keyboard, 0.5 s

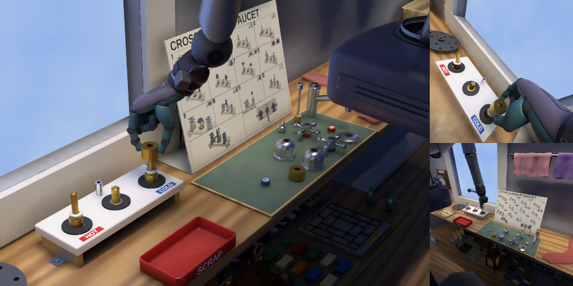R -120 602 1126, -3 100 -10, -98 -1 22, 18, tips 15 25 124, 15 69 125, 6 45 63, -10 43 56, -22 42 51. Base. Camera 734, 1 47 88, 100 -1 0

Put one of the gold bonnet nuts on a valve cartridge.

> d1 f12 x15 index 1 -1 -1
